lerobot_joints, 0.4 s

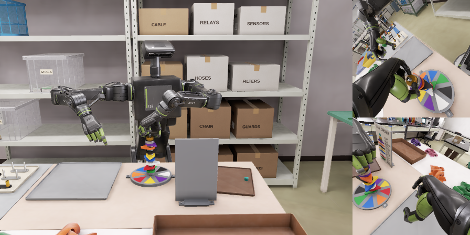R joints 94 84 -89 110 101 -53 21, 453 -321 202, -6 37 -93, 98 17 0, 40, tips 15 9 115, 15 85 116, 6 44 74, -10 40 66, -21 39 60. L joints 88 5 -79 70 112 -75 -49, 451 -115 197, -1 0 -100, 36 93 -1, 15, tips 22 -25 107, 18 -66 108, 7 -45 62, -10 -43 56, -22 -41 51. Torso joints 392. Base. Camera 1701 -311 642, -93 24 -26, 25 97 0
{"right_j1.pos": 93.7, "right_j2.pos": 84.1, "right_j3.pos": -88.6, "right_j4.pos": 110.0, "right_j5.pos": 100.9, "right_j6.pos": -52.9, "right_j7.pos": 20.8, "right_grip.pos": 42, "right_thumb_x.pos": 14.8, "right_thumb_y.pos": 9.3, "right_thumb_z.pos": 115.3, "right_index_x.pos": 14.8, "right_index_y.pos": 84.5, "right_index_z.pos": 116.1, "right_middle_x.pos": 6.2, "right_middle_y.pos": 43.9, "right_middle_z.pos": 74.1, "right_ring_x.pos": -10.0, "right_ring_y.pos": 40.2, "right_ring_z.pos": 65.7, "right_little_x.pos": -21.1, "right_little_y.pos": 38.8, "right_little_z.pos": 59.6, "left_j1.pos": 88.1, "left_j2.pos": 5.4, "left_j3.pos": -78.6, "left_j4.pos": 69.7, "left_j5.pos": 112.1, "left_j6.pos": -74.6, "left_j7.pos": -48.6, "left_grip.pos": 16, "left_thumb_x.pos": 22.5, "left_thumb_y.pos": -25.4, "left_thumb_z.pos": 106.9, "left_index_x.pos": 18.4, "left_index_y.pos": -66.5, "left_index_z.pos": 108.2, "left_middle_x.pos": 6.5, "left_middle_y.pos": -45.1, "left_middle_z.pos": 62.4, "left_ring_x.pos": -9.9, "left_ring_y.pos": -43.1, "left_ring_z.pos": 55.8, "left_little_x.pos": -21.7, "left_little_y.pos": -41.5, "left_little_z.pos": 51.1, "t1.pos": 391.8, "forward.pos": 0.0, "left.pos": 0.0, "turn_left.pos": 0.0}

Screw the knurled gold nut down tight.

{"right_j1.pos": 93.8, "right_j2.pos": 84.3, "right_j3.pos": -88.6, "right_j4.pos": 110.3, "right_j5.pos": 100.8, "right_j6.pos": -53.0, "right_j7.pos": 20.9, "right_grip.pos": 41, "right_thumb_x.pos": 14.8, "right_thumb_y.pos": 9.2, "right_thumb_z.pos": 115.3, "right_index_x.pos": 14.4, "right_index_y.pos": 83.8, "right_index_z.pos": 116.7, "right_middle_x.pos": 6.3, "right_middle_y.pos": 43.9, "right_middle_z.pos": 74.2, "right_ring_x.pos": -10.1, "right_ring_y.pos": 40.4, "right_ring_z.pos": 65.4, "right_little_x.pos": -20.7, "right_little_y.pos": 38.8, "right_little_z.pos": 59.6, "left_j1.pos": 89.1, "left_j2.pos": 4.9, "left_j3.pos": -77.6, "left_j4.pos": 68.6, "left_j5.pos": 112.6, "left_j6.pos": -76.0, "left_j7.pos": -49.0, "left_grip.pos": 27, "left_thumb_x.pos": 18.4, "left_thumb_y.pos": -18.4, "left_thumb_z.pos": 107.1, "left_index_x.pos": 17.4, "left_index_y.pos": -74.9, "left_index_z.pos": 108.3, "left_middle_x.pos": 6.5, "left_middle_y.pos": -44.1, "left_middle_z.pos": 68.4, "left_ring_x.pos": -9.9, "left_ring_y.pos": -40.1, "left_ring_z.pos": 58.8, "left_little_x.pos": -20.7, "left_little_y.pos": -38.5, "left_little_z.pos": 54.1, "t1.pos": 391.8, "forward.pos": 0.0, "left.pos": -0.1, "turn_left.pos": 0.0}
